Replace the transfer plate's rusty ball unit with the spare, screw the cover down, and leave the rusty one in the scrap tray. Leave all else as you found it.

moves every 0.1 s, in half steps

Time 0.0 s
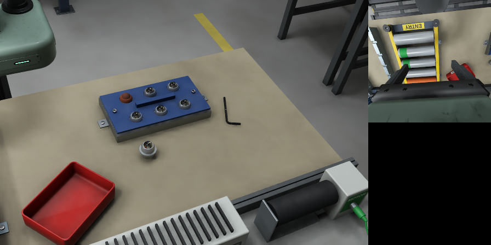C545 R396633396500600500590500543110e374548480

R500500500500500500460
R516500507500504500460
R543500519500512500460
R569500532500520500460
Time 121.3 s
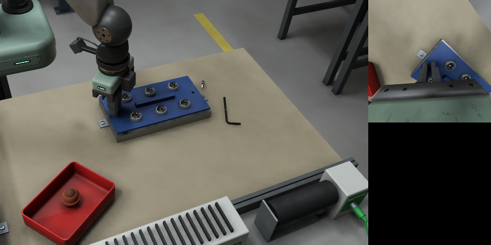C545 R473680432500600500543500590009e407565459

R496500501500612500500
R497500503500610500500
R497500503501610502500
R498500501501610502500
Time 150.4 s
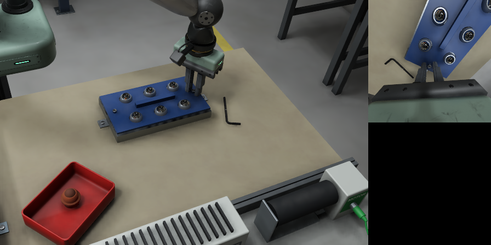C545 R519679454500600500409500542016e434590454

R500500500500390500500
R500500500500390500500
R500500500500390500500
R500502500500390500500
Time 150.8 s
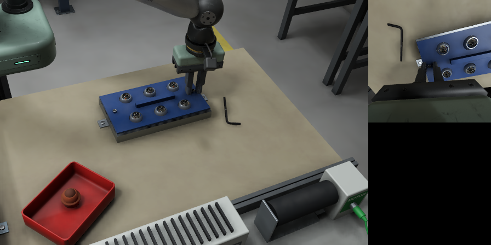C545 R519679454500600500408500460016e433594448

R500500500500398500500
R500500500500436500500
hold
hold
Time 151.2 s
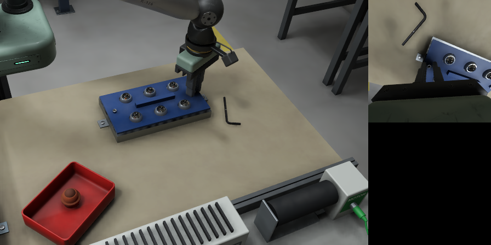C545 R519679454500600500438500421016e432596446

hold
R500500500500524500484
R500500500500550500500
R500500500500578500500
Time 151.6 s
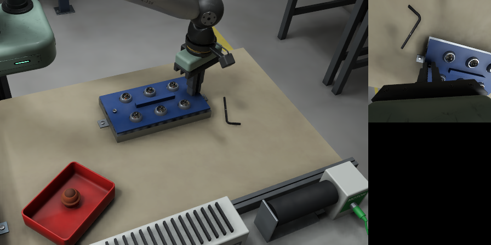C545 R519679454500600500425500434009e432595447

R499500498500600500500e503486516
R499500498500608500500
R499500498498610501500
R499500498498610501500
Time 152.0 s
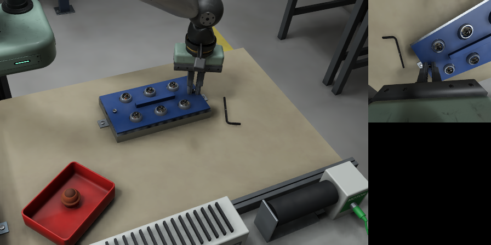C545 R519679454500600500400500507009e433592451

R499500498500610500500
R499500498500610500500
R499500498498610501500
R499500498498610501500
